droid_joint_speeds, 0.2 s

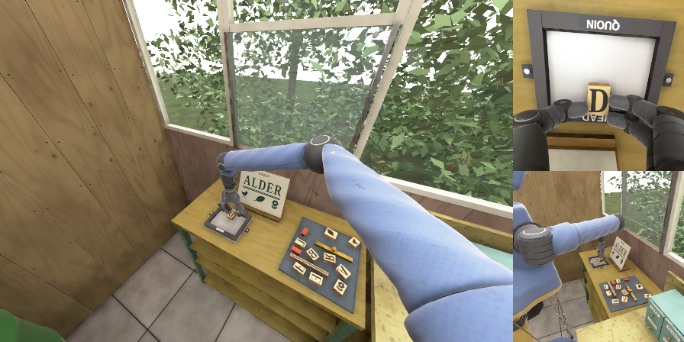R joints 87 -6 -112 67 -68 5 96, 795 226 879, 0 1 -100, 36 93 1, 28, tips 0 -27 159, 15 24 161, -15 24 160. Torso joints 828. Camera 146 9 1660, 81 9 -58, 12 -99 0

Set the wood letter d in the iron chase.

[0.00, 0.00, 0.00, 0.00, 0.00, 0.00, 0.00, 0.91, 0.000, -0.009, 0.006, 0.000, 0.007, 0.002, 0.000, 0.010, 0.002, 0.000]
